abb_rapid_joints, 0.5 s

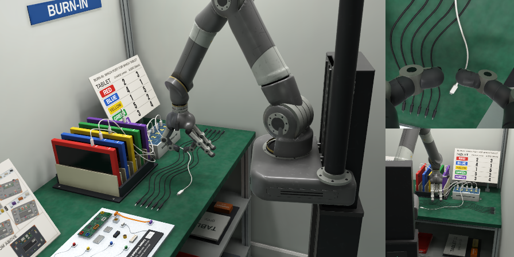R joints 29 24 -1 123 -9 34 142, 454 -227 121, 4 -3 -100, -100 0 -4, 13, tips 0 -19 158, 30 120 161, 0 17 160, -30 125 157. Torso joints 785. Base. Camera 108 1139 854, 19 -89 -41, -98 -18 -6
MoveAbsJ [29.0,24.1,-0.9,123.2,-8.8,34.3,141.6], vmax, fine, tool0;
g_MoveTo 13.4;
Set_thumb [0.0,-19.3,158.1];
Set_index [30.3,119.7,161.4];
Set_middle [0.0,17.4,160.5];
Set_ring [-30.3,124.8,157.0];
Set_torso [784.5];
Set_base [0.0,0.0,0.0];

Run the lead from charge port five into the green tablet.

MoveAbsJ [32.7,29.5,7.1,127.3,9.8,32.7,148.9], vmax, fine, tool0;
g_MoveTo 13.5;
Set_thumb [0.0,-19.7,157.8];
Set_index [30.3,121.8,159.1];
Set_middle [0.0,17.4,160.3];
Set_ring [-30.3,124.4,157.0];
Set_base [0.2,0.0,0.0];
